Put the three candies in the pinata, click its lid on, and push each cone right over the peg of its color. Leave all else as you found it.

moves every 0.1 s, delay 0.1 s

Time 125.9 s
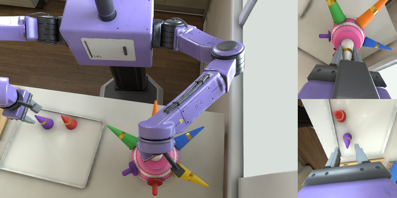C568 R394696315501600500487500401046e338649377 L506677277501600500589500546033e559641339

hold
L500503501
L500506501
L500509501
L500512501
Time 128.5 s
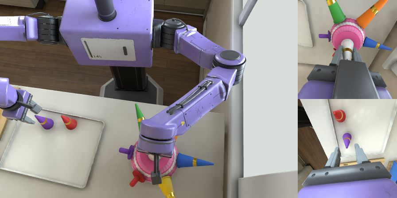C568 R394696314500600500486500401046e338649377 L506677277499600499598500479033e561648336

hold
hold
hold
R499513502500500501500 L501503501
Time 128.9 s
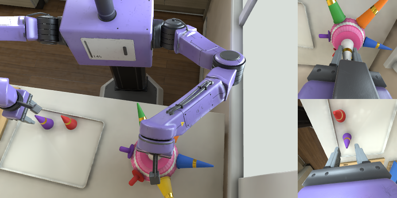C568 R394696314500600500486500401046e338649377 L506678277500600500597500477033e561648335

R499528503500500501496 L501507501
R499543503 L500508501
R500548501500500500497
R500544500
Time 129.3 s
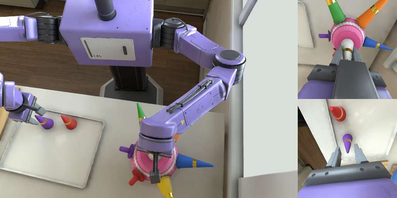C568 R393706315499600500486500401039e337652376 L506677278500600498597500478033e561648336

R501534500
R500520499
hold
hold
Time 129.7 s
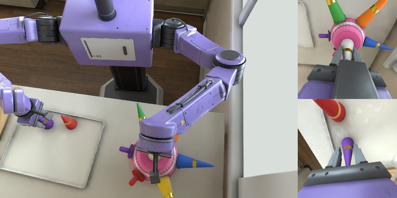C568 R393717315499600500486500401039e336656375 L506678277500600498597500478033e561648336

R501500500500500500496
hold
R501500500500500500496
hold
